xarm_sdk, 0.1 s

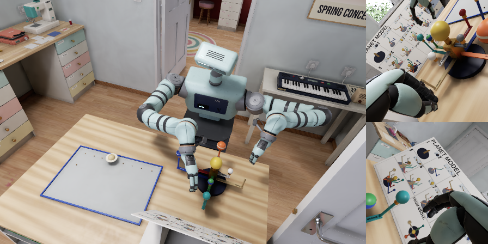R 680 29 158, 20 6 -98, 89 42 20, 51, tips 13 8 104, 20 71 105, 5 71 105. L 469 256 132, 0 0 -100, -95 30 0, 0, tips 13 -35 104, 20 -42 105, 5 -41 105. Base. Camera 1153 86 888, -72 -17 -67, -28 96 7
right.set_servo_cartesian([679.9, 28.7, 157.8, 168.2, 1.7, 114.8])
right.set_gripper_position(535)
right.move_thumb(12.6, 7.6, 104.2)
right.move_index(20.1, 70.8, 105.0)
right.move_middle(5.4, 71.1, 105.0)
left.set_servo_cartesian([469.4, 256.3, 131.7, -180.0, -0.2, -107.6])
left.set_gripper_position(0)
left.move_thumb(12.7, -34.8, 104.5)
left.move_index(19.6, -41.7, 105.2)
left.move_middle(5.3, -41.0, 105.0)
base.move(0.0, 0.0, 0.0)

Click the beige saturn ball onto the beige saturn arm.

right.set_servo_cartesian([669.7, -31.4, 144.8, 175.4, 1.4, 113.5])
right.set_gripper_position(536)
right.move_thumb(12.7, 7.4, 104.2)
right.move_index(20.1, 71.0, 105.0)
right.move_middle(5.4, 71.2, 105.0)
left.set_servo_cartesian([469.3, 256.4, 131.7, -180.0, -0.2, -107.6])
left.set_gripper_position(3)
left.move_thumb(12.8, -38.1, 103.5)
left.move_index(19.0, -39.7, 104.4)
left.move_middle(5.1, -39.5, 104.2)
base.move(0.0, 0.1, 0.0)
